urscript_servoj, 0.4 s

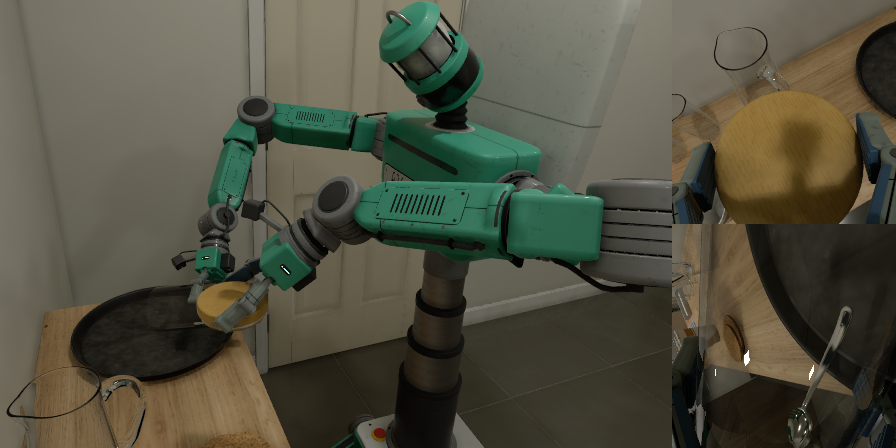R joints 98 33 53 99 141 8 55, 549 -64 88, 24 74 -63, -49 -46 -74, 103. L joints 132 57 53 125 63 47 65, 554 264 309, 73 -22 -65, -29 -96 0, 97. Torso joints 332. Camera 645 891 701, -34 -85 -39, -93 35 4
servoj([1.7136, 0.5706, 0.9216, 1.7345, 2.4567, 0.1449, 0.9579]) # right
rq_move(28) # right
servoj([2.2984, 0.9883, 0.9275, 2.1878, 1.0914, 0.8214, 1.1424]) # left
rq_move(41) # left
set_torso([0.332])

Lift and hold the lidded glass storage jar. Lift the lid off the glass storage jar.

servoj([1.6337, 0.6169, 1.0484, 1.6727, 2.5046, 0.2884, 0.9293]) # right
rq_move(50) # right
servoj([2.2989, 0.9892, 0.9274, 2.1890, 1.0907, 0.8219, 1.1428]) # left
rq_move(63) # left
